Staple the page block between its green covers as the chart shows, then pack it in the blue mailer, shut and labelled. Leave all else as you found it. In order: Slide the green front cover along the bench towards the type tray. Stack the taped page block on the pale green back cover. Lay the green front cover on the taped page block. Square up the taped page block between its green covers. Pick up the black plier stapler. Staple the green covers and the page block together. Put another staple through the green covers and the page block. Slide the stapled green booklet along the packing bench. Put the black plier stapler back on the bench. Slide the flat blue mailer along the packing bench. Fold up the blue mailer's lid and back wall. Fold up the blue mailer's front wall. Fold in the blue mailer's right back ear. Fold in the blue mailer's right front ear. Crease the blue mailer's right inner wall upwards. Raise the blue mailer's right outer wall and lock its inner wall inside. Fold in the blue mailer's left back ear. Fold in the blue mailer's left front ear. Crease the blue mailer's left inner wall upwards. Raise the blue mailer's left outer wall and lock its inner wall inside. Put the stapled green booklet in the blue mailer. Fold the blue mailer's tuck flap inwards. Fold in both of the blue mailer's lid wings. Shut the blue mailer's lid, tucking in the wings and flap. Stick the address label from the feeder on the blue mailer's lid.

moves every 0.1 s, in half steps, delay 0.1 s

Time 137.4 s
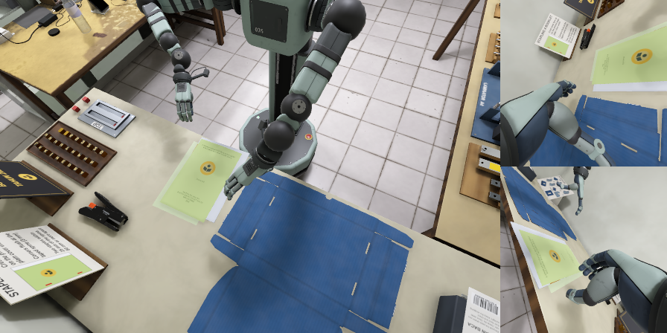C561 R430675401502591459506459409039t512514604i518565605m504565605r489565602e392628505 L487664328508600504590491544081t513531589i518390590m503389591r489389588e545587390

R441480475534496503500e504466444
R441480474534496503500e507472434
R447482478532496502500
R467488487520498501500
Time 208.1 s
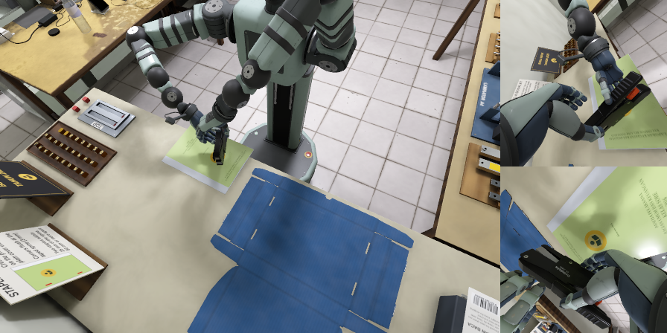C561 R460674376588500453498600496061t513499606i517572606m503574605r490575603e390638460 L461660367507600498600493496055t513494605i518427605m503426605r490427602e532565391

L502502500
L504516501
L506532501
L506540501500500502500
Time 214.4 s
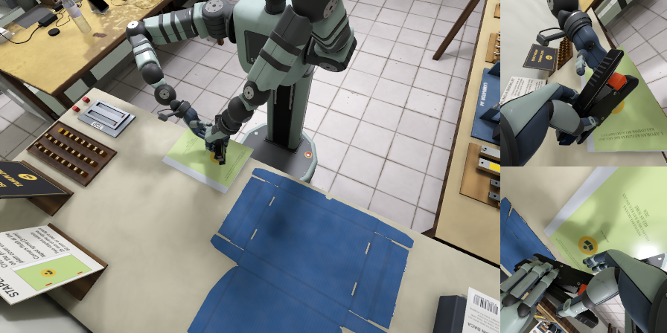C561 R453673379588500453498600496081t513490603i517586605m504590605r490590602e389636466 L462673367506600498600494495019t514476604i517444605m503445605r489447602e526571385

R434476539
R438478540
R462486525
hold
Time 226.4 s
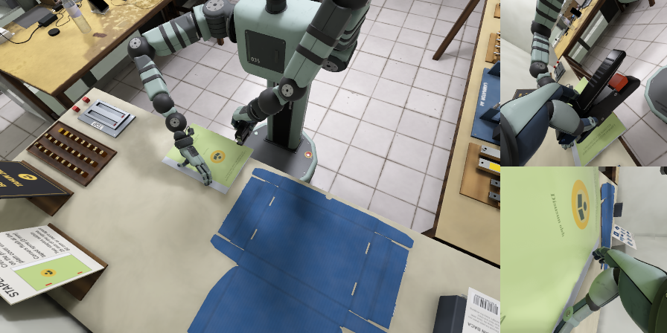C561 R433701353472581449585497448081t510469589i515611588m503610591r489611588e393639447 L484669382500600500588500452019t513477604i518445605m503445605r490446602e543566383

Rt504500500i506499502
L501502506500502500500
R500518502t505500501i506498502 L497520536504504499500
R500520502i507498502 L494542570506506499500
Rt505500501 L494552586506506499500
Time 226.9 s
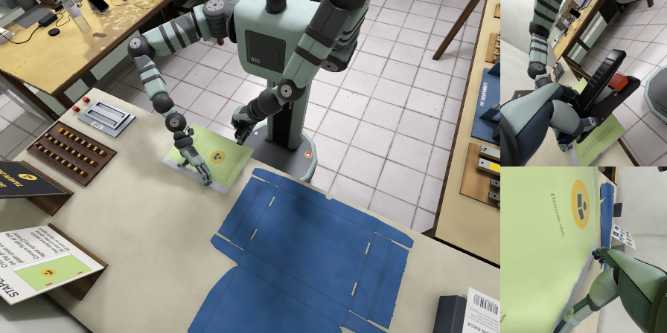C561 R433701352472581448585496448081t511469588i515611589m503610591r489611588e393639447 L484672387500600502587501450019t513477604i518445605m503445605r490446602e538567382

Rt506500501 L494554588508506499500
R500522502i508498503 L494554586508506499500
L494550582508506499500
Rt507500501 L497530550506504499500
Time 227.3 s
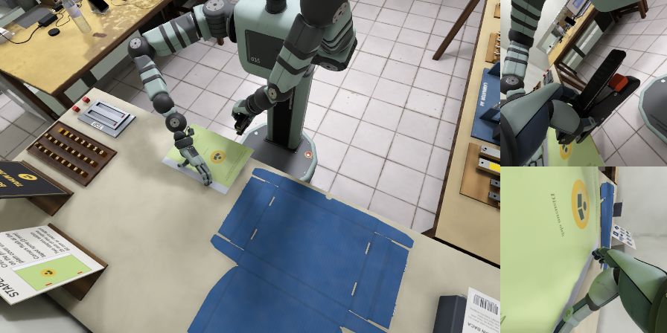C561 R433701352472581448585496447081t511469589i516611589m503610591r489611588e393639446 L483684406502600507584502446019t513477604i518445605m503445605r490446602e524575380

Ri509497502
L502498498
R499524504t508500500
Ri509497502
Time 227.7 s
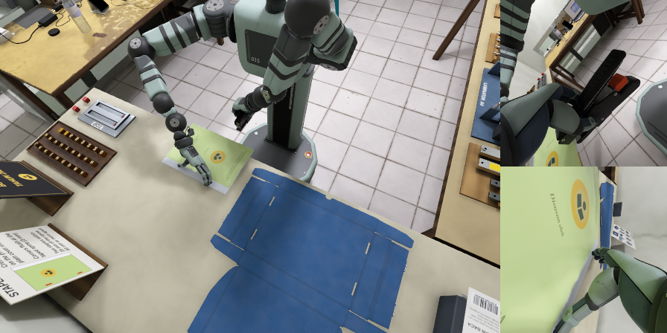C561 R433701352472581448585496447081t511469589i517611589m503610591r489611588e393639446 L482687410502600509584503445019t513477604i518445605m503445605r490446602e522576380

hold
L500498498
L498498498
Rt508501500i509496503
L500498498
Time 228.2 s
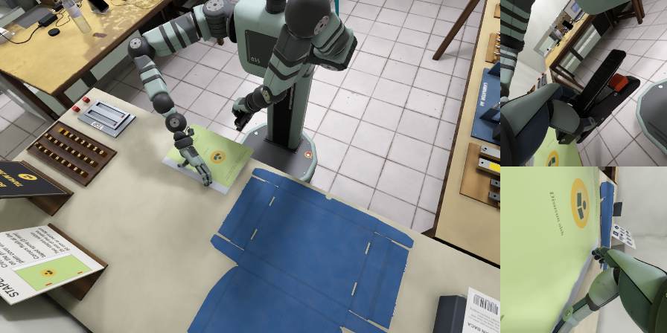C561 R433701352472581448585496447081t512469589i517611589m503610591r489611588e393639446 L482687410502600509584503445019t513477604i518445605m503445605r490446602e522576380

hold
Rt508501501i509496504
L499510496498500500500
L496536487496500501500
Rt509501501 L493554481493500503500
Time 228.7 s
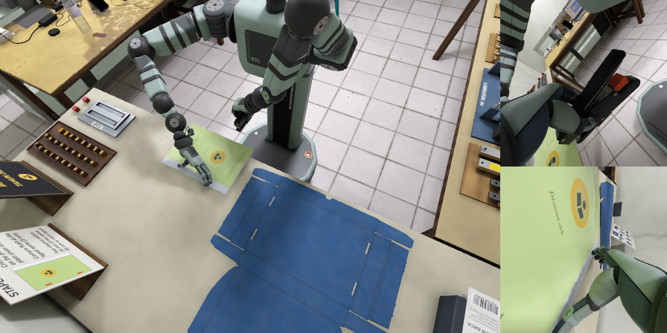C561 R433701352472581448585496448081t512469588i517611589m503610591r489611588e393639446 L482688410502600508584503445019t513477604i518445605m503445605r490446602e521577380

R501524506506500503500 L491558479493500505500
L493544481495500503500
Ri509495503 L494520485498500502500
L494502485
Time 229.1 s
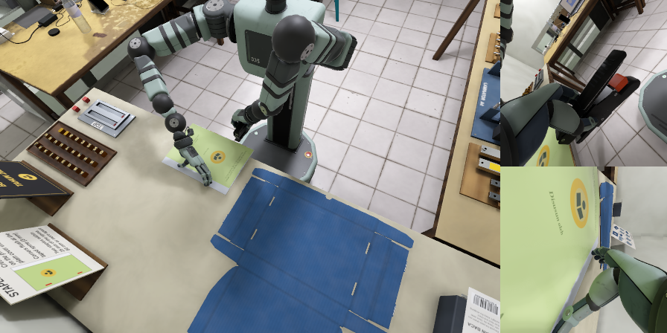C561 R433701352472581448585496448081t512469588i518611590m503610591r489611588e393639446 L480699405500600504584502445019t513477604i518445605m503445605r490446602e515587373

Rt509501502 L494498485
L494496487
Ri509495504 L497492492502500498500
L499488494505500497500
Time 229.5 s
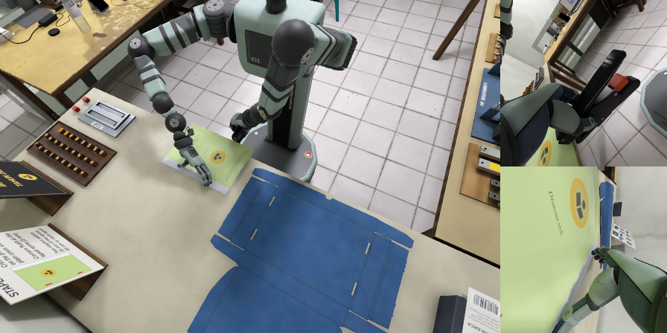C561 R433701352472581449585496447081t513469589i518610589m503610591r489611588e393639446 L478700402499600503584502445019t513477604i518445605m503445605r490446602e516587373

R501524506 L497488495505500497500
L495488491504500499500
L494490487504500499500
R501524506 L494490485506500499500
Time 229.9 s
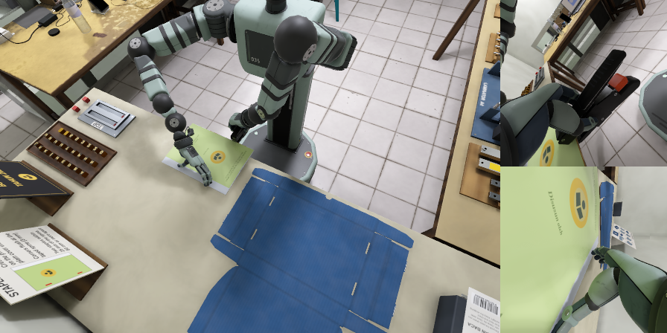C561 R433701352472581449585496447081t513469589i518611589m503610591r489611588e393639446 L477698401501600506583502445019t513477604i518445605m503445605r490446602e517586373

L494492485507500497500t501473489i500517493m501510496r500504499
Ri509494504 L496488487505500497500
L497482492505500497500
L499476496505500497500
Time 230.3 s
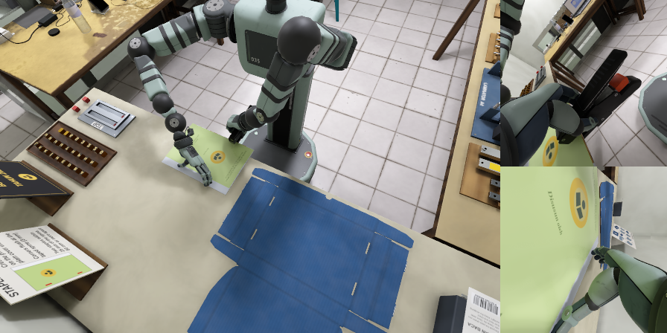C561 R433701352472581449585496447081t513469589i518611589m503610591r489611588e393639446 L476696398503600509584503445019t513477604i519445605m504445605r490446602e519586372

L500474498507500497500
Ri508494505 L500478498
Rt508501501
hold
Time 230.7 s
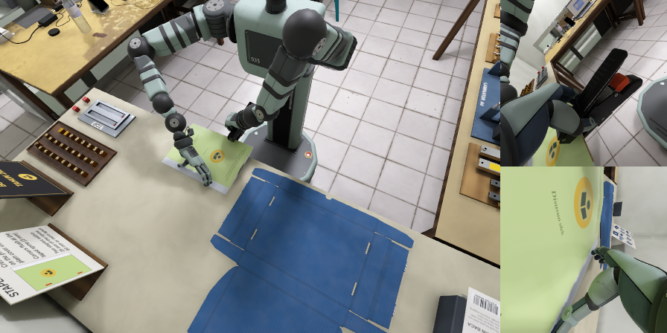C561 R433701352472581449585496447081t513469589i518611589m503610591r489611588e393639446 L475691398505599513584503445019t513477604i519446605m504446605r490446602e521583373

L502498500
hold
hold
Lt502471488i498515494
R496524499i507494504 L497498492
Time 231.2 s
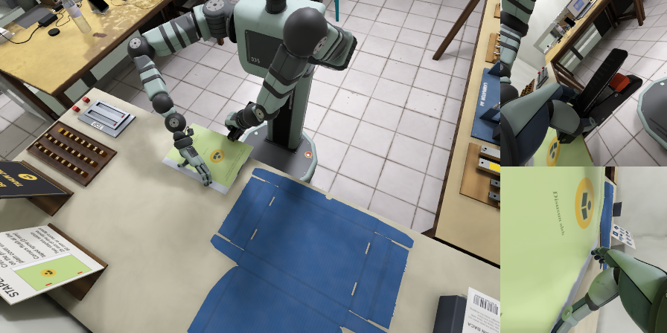C561 R433701352472581449585496448081t513469589i518610590m503610591r489611588e393639446 L476691398505599513584503445019t513477604i519446605m504446605r490446602e521582373

R487524480 L486498472
R475524462 L478498456
R469526451t505502501 L475500448
R467526451 L473500448
